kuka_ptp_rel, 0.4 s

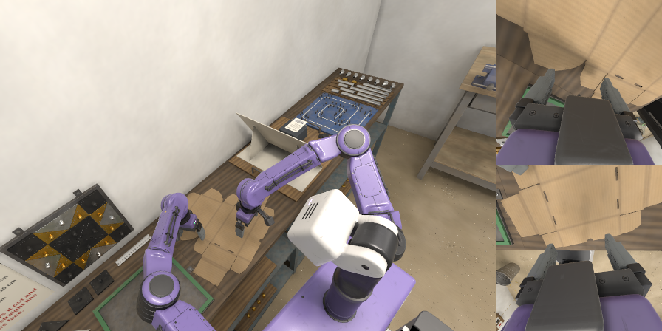R joints 133 28 55 114 -45 -71 74, 454 -65 141, 15 8 -99, 28 -96 -3, 94. L joints 103 13 60 58 -35 -90 9, 622 104 55, -4 -2 -100, -82 -57 4, 90. Torso joints 674. Base. Camera 27 213 976, 56 -41 -72, -66 -74 -9

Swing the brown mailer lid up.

R: PTP_REL {A1 -13.24, A2 -0.16, A3 -2.13, A4 -4.71, A5 -23.00, A6 14.94, A7 -12.70}
R: GRIP(70.0)
